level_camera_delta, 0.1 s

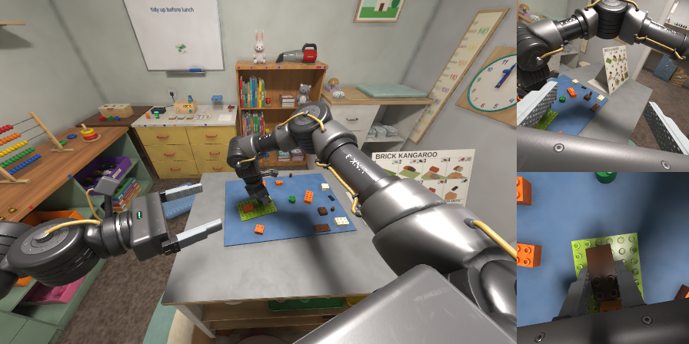R 22 573 507, 28 95 13, 41 0 -91, 30. L -109 275 226, 85 13 51, 52 -7 -85, 110. Base. Camera 1408, 0 64 77, 100 0 0

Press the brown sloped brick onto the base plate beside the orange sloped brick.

R489506493500509500489 L500500500 B500500500
